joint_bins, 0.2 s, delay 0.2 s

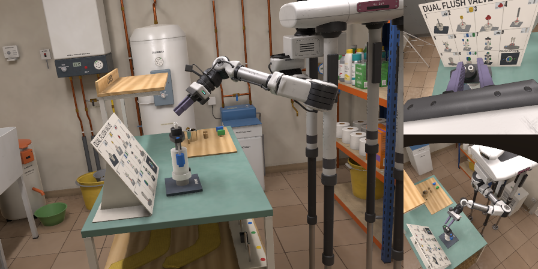R joints -102 89 71 138 121 72 -58, 667 227 285, 77 25 -59, 31 -95 0, 25. Torso joints 679. Base. Camera 483 1548 572, 8 -96 -28, -99 -5 -10

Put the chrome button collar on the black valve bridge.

150 140 125 132 110 147 103 177 128 128 128 128
